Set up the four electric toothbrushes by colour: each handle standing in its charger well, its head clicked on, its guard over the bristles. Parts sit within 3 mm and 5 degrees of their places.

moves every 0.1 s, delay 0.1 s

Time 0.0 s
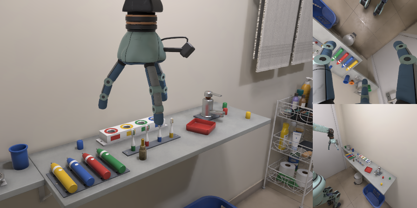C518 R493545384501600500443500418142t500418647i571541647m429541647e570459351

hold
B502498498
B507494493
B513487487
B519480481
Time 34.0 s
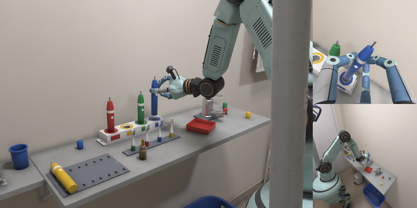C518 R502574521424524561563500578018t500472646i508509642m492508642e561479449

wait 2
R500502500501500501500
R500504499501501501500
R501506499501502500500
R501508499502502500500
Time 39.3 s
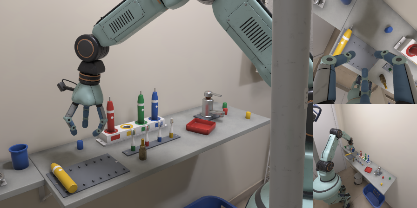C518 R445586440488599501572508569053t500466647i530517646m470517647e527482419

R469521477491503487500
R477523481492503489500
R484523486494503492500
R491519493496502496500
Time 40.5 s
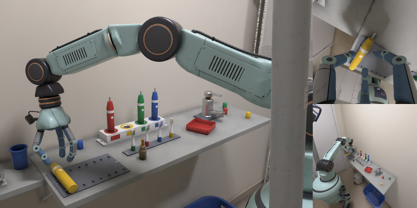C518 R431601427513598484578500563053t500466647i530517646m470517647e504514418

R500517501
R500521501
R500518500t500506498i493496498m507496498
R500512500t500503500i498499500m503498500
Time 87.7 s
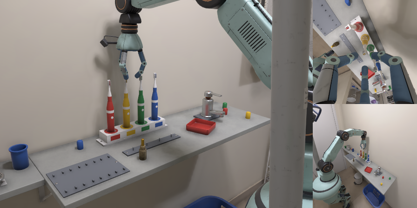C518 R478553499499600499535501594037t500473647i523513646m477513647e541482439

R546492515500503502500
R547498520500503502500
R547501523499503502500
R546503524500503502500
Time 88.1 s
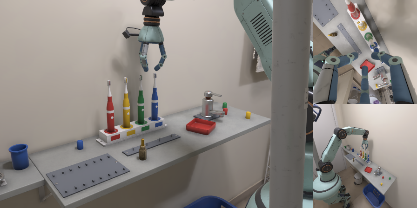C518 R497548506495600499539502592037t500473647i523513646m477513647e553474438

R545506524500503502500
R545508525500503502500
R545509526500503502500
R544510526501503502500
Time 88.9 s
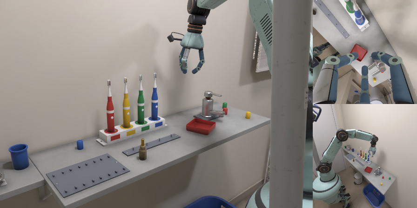C518 R536555529487599499547506588038t500473647i523513646m477513647e567475447

R542516527501503502500
R541518527501503503500
R540519526501503502500
R540521526500503502500
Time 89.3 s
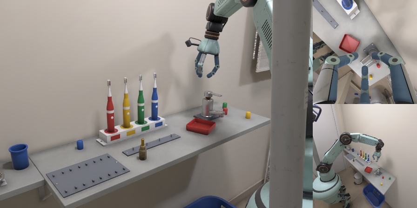C518 R554562541483599500550509586038t500473647i523513646m477513647e574482457

R539523525500503502500
R538526525501503502500
R536529524501503502500
R533532523500503503500
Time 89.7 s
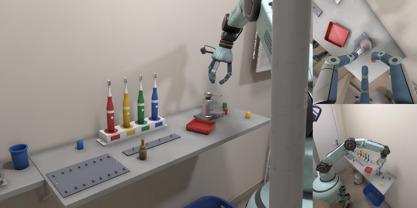C518 R571573553480598501553510584038t500473647i523513646m477513647e582492467

R529537520501503503500
R525540516501503502500
R518539511501502502500
R511536508501502501500
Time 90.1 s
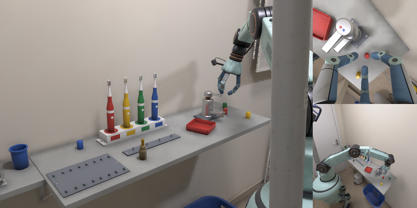C518 R584588562476597502557513581038t500473647i523513646m477513647e590507477

R506526505
R502516501500501500500
R500508500
R500503500
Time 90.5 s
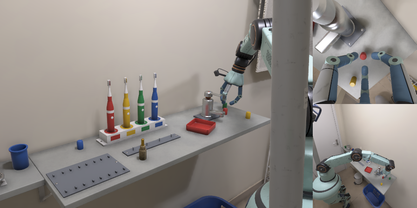C518 R587600564475597502558513580038t500473647i523513646m477513647e592514480

R500501500
hold
hold
R500505499
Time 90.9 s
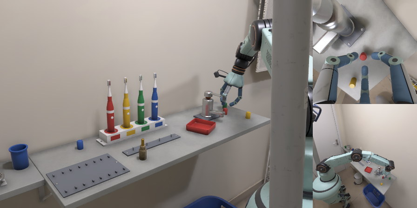C518 R587601564475597502558513580038t500473647i523513646m477513647e592514480

R500511497t500506500i495497500m504497500
R499518497t500510500i491495500
R500522498t500505500i496498500m505497500
R500519499t500505500i496498500m505498500
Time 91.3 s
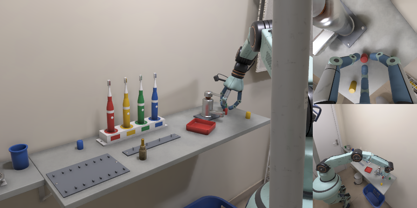C518 R586607563475597502558513580026t500480647i518510647m480511647e592515481

R500512500i497499500m505498500
R500506500t500503498i496498498m504498498
Rt500501500i499500500m501499500
Rt500504499i496497498m504497498
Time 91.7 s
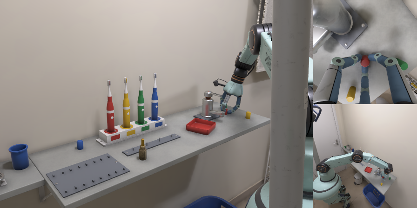C518 R587612563475597502558513580020t500483646i515509646m484509646e592518482

Rt500507497i492495496m508495496
Rt500509496i489493495m511494495
Ri490494495
hold
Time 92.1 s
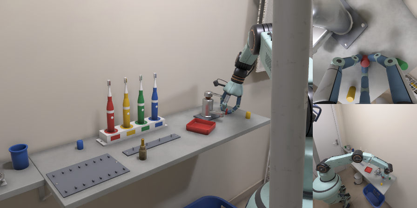C518 R587612563475597502558513580017t500484646i515508646m485509646e592518482

hold
R500494500
R499485500
R497473498
R495463497500499501500
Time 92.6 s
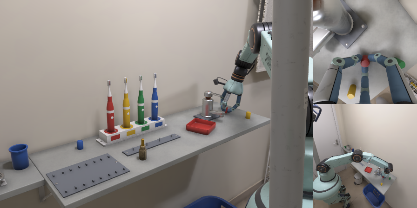C518 R586609563475597502558513580017t500484646i515508646m485509646e592516481

R490457494
R485455491500498500500
R478455488
R473458485
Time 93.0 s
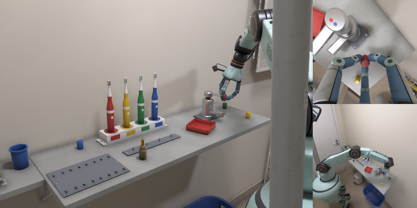C518 R582591561474597503557513581017t500484646i515508646m485509646e590505476

R469462483499498500500
R467465481
R465468480499498500500
R463470479
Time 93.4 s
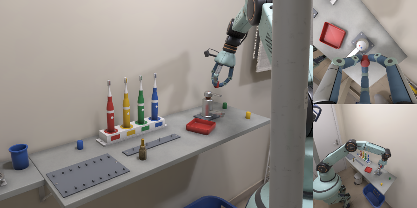C518 R569574553474597502555513582017t500484646i515508646m485509646e583492467

R461473478500499500500
R460474478500498500500
R460476477
R459478477499498500500
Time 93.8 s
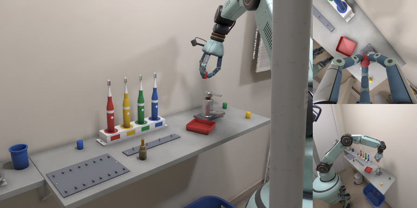C518 R553561543475597501553513584017t500484646i515508646m485509646e576482457

R458479477
R458480476500499500500
R458482476500498500500
R457483476
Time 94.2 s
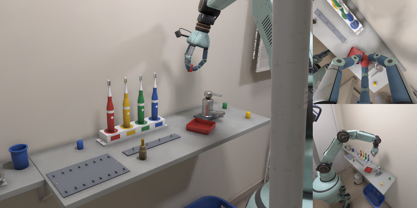C518 R535552532475597501552512585017t500484646i515508646m485509646e570475448

R457485476
R457486476500498501500
R456486475
R456488475499498500500
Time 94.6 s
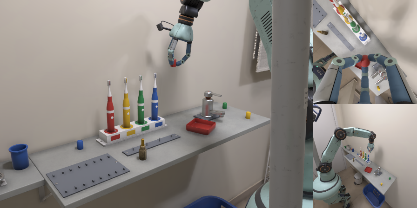C518 R516545521475597500550512586017t500484646i515508646m485509646e565472441

R456489475
R456490476500499500500
R456491475500498501500
R455493475
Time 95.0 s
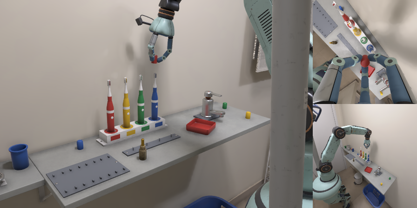C518 R497540510476597500548512587017t500484646i515508646m485509646e559471436

R455496475499499500500
R455498475500498500500
R456502476
R458506476500499501500
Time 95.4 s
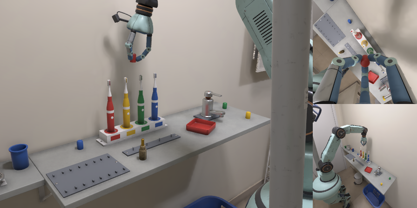C518 R477538498476597499545512588017t500484646i515508646m485509646e551473434

R464513480
R472516485499499500500
R483514490499499500500
R492510495500499501500
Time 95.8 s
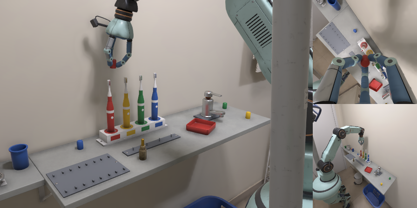C518 R462543489476597498544512589017t500484646i515508646m485509646e543477433

R497506498
hold
R500501500
hold
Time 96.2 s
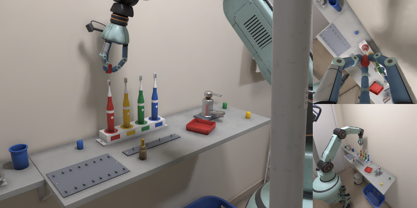C518 R459545487476597498543513589017t500484646i515508646m485509646e542478433

R500500500
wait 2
R500503500500500499500
R500506500500500497500
R499511500500500496500
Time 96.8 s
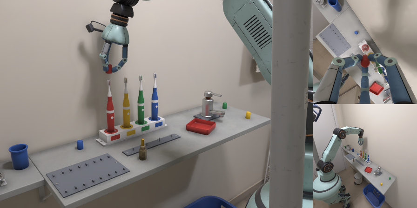C518 R459546487476597498543513589017t500484646i515508646m485509646e542478433

R498514500501500496500
R499516500501500497500
R500516500
R500516501
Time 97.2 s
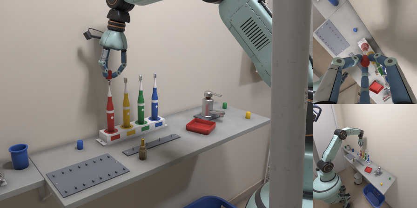C518 R459552487481598499544509589017t500484646i515508646m485509646e539480434

R500516501
R500513500
R500508500
R500505499
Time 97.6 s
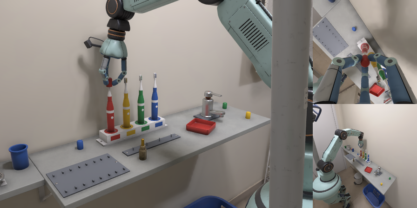C518 R459558487482598499544509589017t500484646i515508646m485509646e538481435

R500502500
hold
hold
Rt500505497i492496496m507495496
Rt500502499i497499499m502498499
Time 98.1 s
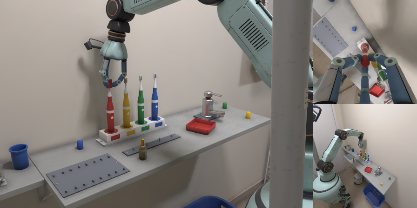C518 R459559487481598499544509589017t500484646i515508646m486509646e538481435

Rt500499500i501501500m499501500
Rt500497500i503502500m497502500
Rt500495500i504502500m496503500
hold
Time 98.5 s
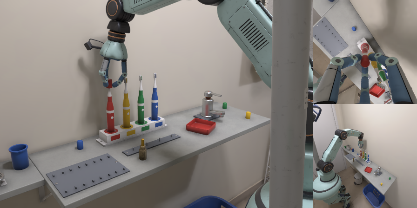C518 R459560487482598499544509589022t500482646i517510646m483510646e538481435

Rt500497500
Rt500498500i501501500
Ri501501500m499500500
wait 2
R500495499t500496500i504502500m496502500
R499490498501498499500
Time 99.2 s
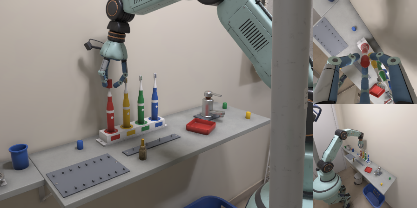C518 R459560487482598499544509589030t500477646i520511646m480512646e538481435

R496490494502495499500
R493494489502493499500
R489502485504490499500
R486511482506487498500
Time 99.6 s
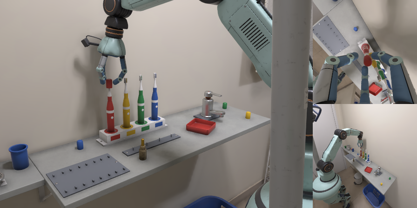C518 R457556484483598500538506592038t500473646i523513646m477513646e538481433

R485520480506485498500
R484527481506485498500
R484530482506485498500
R484531483506484498500
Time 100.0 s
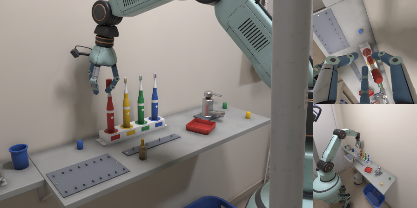C518 R451564476485599506518497598038t500473646i524513646m477514646e534481430

R484531485507484498500
R484532487507484498500
R483532489506484498500
R483532493506485499500
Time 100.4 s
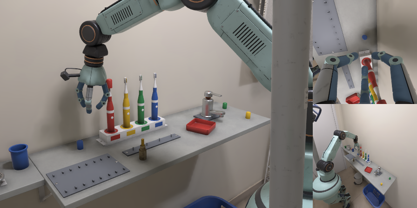C518 R444578469486598512493487599038t500473646i524513646m477514646e528486427

R482532497506485499500
R482531500506485498500
R485529503505488499500
R488525505504491499500
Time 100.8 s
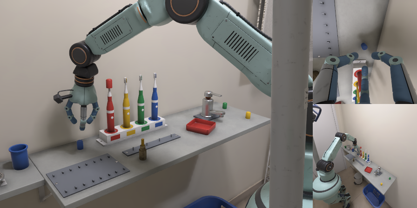C518 R437592467485597517470479593038t500473646i524513646m477514646e520494427

R493517504503494500500
R497511502501497500500
R500506501500499500500
hold
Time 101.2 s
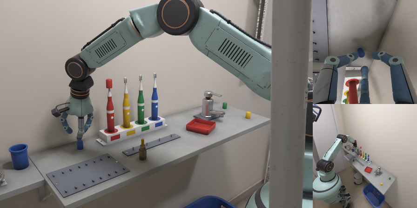C518 R433600469484597520461476589038t500473646i524513646m477514646e516500428

R500500500
hold
hold
R501505501
R501511501t500504500i496498500m505497500
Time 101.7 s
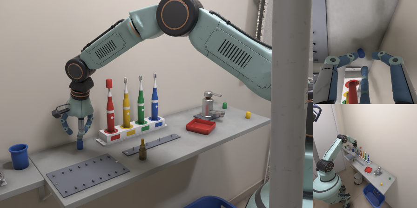C518 R433601469484597520461475589038t500473646i524513646m477514646e516500428

R501518501t500501500i499500500m501499500
R502521501t500503499i495497498m505497498
R501518501t500503500i496498500m504498500
R500512500t500503501i497498501
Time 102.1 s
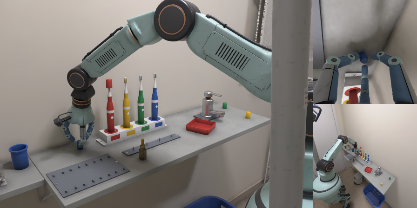C518 R434608469484597519461476589032t500476646i521512646m479512646e514503429

R500506500t500502501i498499501m502499501
R500502500t500504501i497498501m503498501
Rt500505500i496498500m503498500
Rt500503499i495497498m504497498
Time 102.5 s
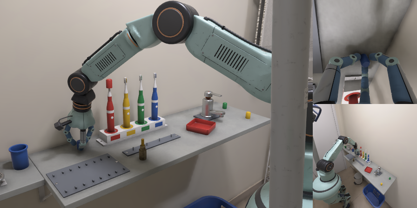C518 R434611469484597520461476589023t500481647i517510647m484510647e513505430

Rt500504500i496498500m504498500
Rt500503499i496498499m504498499
Rt500507497i493496496m508496496
Rt500509495i489493493m512493493
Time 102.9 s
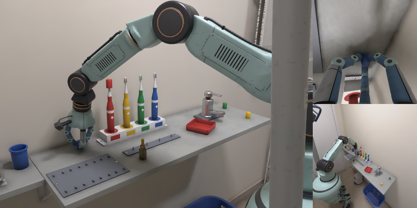C518 R434611469484597520461475589019t500483647i515509647m485509647e513505430

Rt500508496
Ri490495495m510494494
Rm510494495
hold
